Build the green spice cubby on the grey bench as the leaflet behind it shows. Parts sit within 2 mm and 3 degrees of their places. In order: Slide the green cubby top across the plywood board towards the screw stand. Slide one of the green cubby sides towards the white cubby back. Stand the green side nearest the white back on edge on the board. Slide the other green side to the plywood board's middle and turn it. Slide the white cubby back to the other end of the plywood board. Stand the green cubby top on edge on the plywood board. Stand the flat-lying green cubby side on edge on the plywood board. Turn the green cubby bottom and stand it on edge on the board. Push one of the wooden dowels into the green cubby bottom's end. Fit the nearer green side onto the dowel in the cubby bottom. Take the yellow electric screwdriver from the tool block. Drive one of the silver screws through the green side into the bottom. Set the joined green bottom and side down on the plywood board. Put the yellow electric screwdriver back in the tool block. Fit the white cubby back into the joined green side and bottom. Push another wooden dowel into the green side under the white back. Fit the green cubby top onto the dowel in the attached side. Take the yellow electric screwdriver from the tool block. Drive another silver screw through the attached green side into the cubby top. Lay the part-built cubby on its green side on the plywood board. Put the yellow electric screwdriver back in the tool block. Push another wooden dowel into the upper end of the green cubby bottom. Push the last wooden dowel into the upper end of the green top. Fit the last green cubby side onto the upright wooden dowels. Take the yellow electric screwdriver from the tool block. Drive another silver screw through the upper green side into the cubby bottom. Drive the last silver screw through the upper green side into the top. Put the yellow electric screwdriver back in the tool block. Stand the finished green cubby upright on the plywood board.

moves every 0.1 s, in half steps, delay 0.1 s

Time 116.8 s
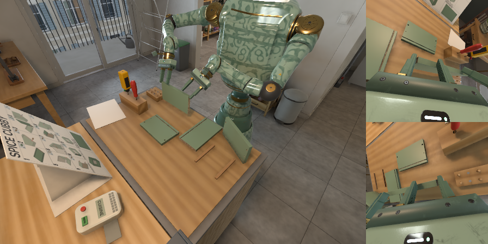C544 R475630473481582445433530568052e481575574 L506628443429562465435463566052e601607418

B512524499
B518536498
B523545498
B526551498
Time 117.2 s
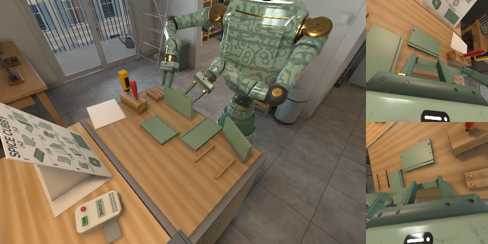C544 R479630462481582445433531568052e485575565 L511628432429561465435463567052e604607409

B527552498
B525550498
B522545499
L495494513 B518537499
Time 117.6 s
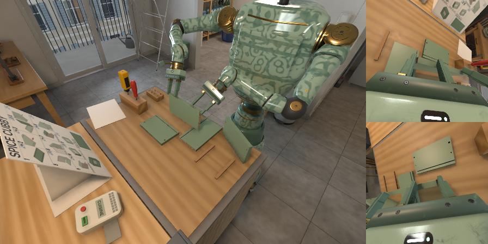C544 R489630440481582446434530569052e495575544 L520629410429562466436463567052e613607387

B513525499
B506512499
hold
hold
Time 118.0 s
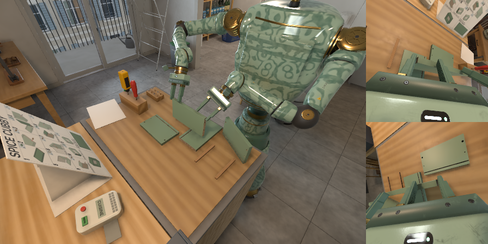C544 R493630431481582446434530569052e500575532 L524629401429562466436463567052e618607375

hold
hold
hold
hold
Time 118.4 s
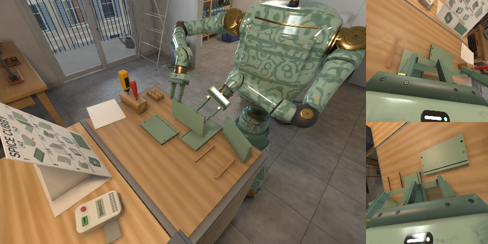C544 R493630431481582446434530569052e500575533 L524628401429562466436463567052e618607375

hold
hold
hold
R512496479494498496500 L497496497504500505500
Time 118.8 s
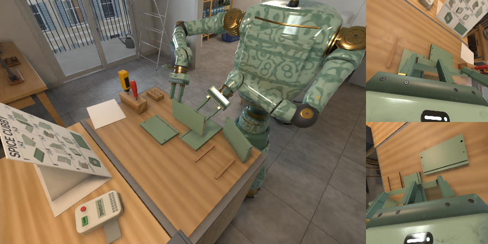C544 R493630431481582446434530569052e500575533 L524628402429561466436463567052e618607375

R511496462492496497500 L499496483504498505500
R511496436493492499500 L500496461503494503500
R510496414491490500500 L503494444503492503500
R510496401491490500500 L504496430502490505500
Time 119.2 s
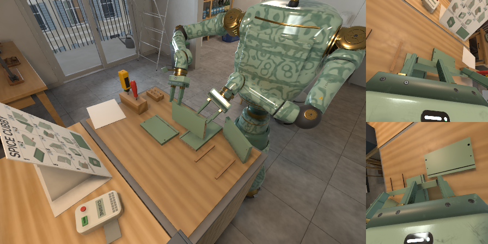C544 R492630423481580443432531566052e499580528 L524628394431562463433463564052e620607373

R510496395489490500500 L504496426502490505500
R511496394489488500500 L504496426502490505500
R511494394489488500500 L504494426502490505500
R511494394489488500500 L504494426502490504500
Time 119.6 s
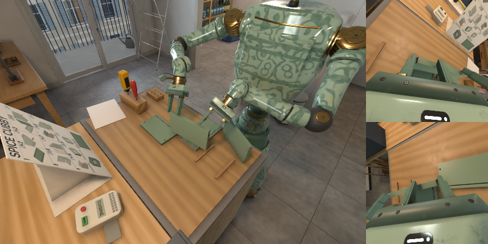C544 R491630403483577439427532560052e497590511 L526629377434560456428462558052e625605367

R514494395488488499500 L504496426502488504500
R514494395488488499500 L504496426502488505500
R513494393488488499500 L503494424502490505500
R514494395489488500500 L501494425502490504500
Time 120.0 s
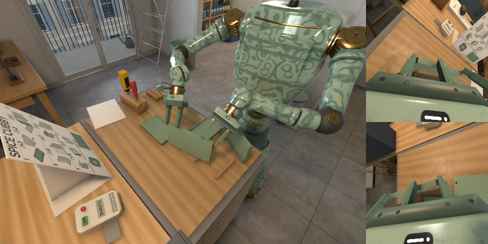C544 R491630382486574434422533553052e499595493 L528629360438560449422462551052e629602362

R514494395489488500500 L501494425500490504500
R514494395488488499500 L501494425501488506500
R514494395490488498500 L500494428501488506500
R514496404490490498500 L499498435502490504500
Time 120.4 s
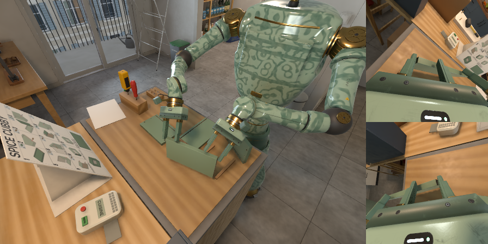C544 R490630362490570429418534546052e503595474 L530629342443559443418462543052e632599359

R517500416490490498500 L498502442502492504500
R517512440493492499500 L498512461
R516522462495494498500 L496522482501500506500
R513528481 L493528499
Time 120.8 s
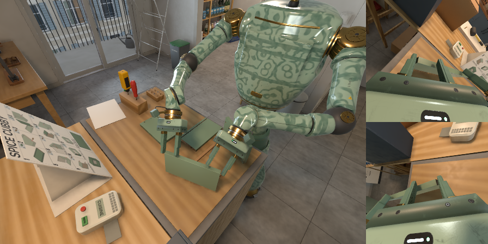C544 R490633347492568427416534541052e510593459 L531631330447559440415462538052e632597357

R514528492 L492528506
R515524493 L492524510502502504500
R515516493 L492518510
R515512495 L491510509
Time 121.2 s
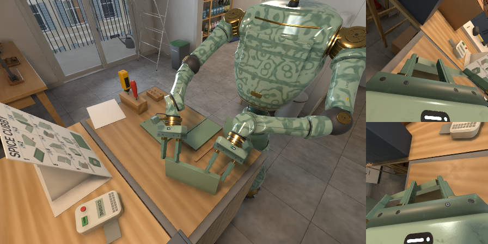C544 R490639346492567426415535540052e513594456 L531638330447559439415462537052e632599359

R515508495 L491506509
L493508510
R516504493
L493506508
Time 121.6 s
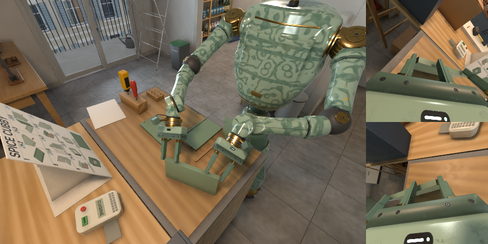C544 R490640346492567426415534541052e513595456 L531639330447558438415462538051e632599359

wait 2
R515504493 L492504506
R512504492 L495504502
R506504493 L500502500
R500502496 L505500498
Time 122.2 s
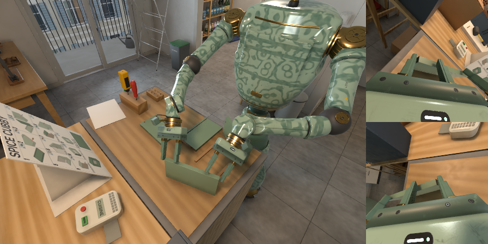C544 R490640346492567426415534540051e513595456 L531639330446558439416462538051e632600359

R493488499 L513488494
R485472507 L521472493
R485450516 L522452499
R489440525497502499500 L519442509501502497500e519476478
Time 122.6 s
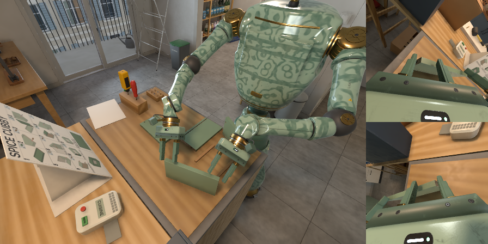C544 R488638346494567426415536539050e513594455 L533637328445558440416460538050e635599357

R502454543498506501500 L521456537503504497500
R515478568499510503500 L525480565504506494500
R528500591497514503500 L530506592505508491500
R533514603495516502500 L530522605505510491500
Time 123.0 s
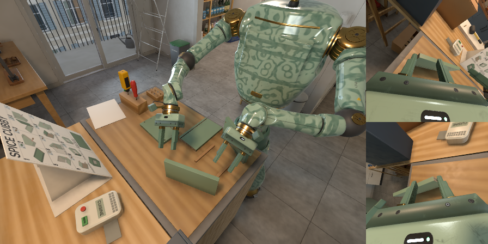C544 R488629355490566425417536542050e506594467 L538629335445561443417462540050e639597355

R538522608496516502500e496544609 L530528605505510491500
R537522606497516503500 L526526598505510491500
R534522601497514503500 L521520572504506494500
R529520590496512502500 L513512544503504497500
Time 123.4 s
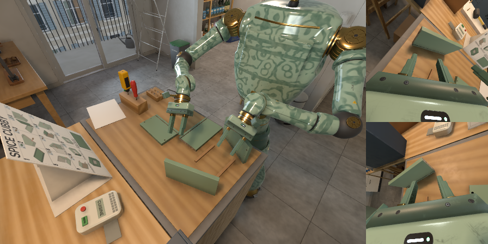C544 R496632377480564425421535551050e504602489 L544633356445566449417466545050e641603358

R522514564498510501500 L505506520
R515510537
R507506516500502500500
R502502505500502500500
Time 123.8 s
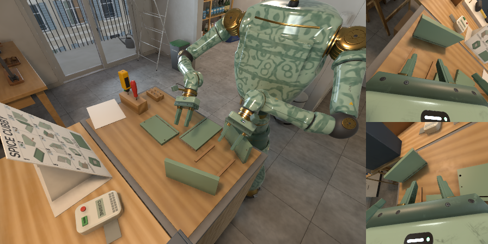C544 R501635391474562426424535556050e506605502 L546635362445567450418466546050e641605360

L501498502
hold
hold
hold
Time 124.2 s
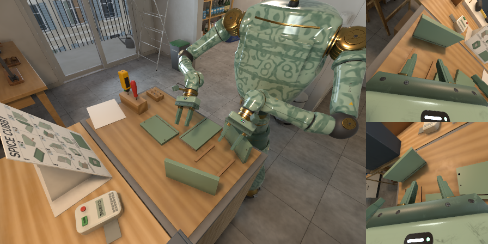C544 R501635391473562426425535556050e506605503 L546635362445567450418466546050e641605360

hold
hold
hold
hold
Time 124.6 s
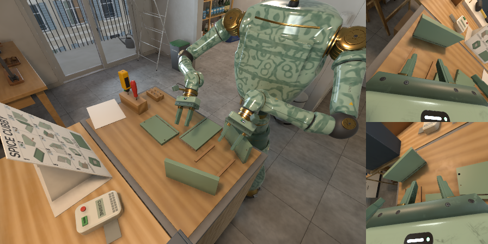C544 R501635391473562426425535556050e506605503 L546635362445567450418466546050e641605360

hold
hold
B501496496
B503484485
B506470471
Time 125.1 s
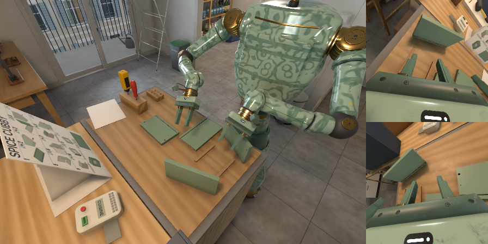C544 R500635392473562426425534557050e506605504 L545635362445567451418466546050e641605360

L492500506499500498500 B508457458
L494500505 B509449450
B509447449
B509451453
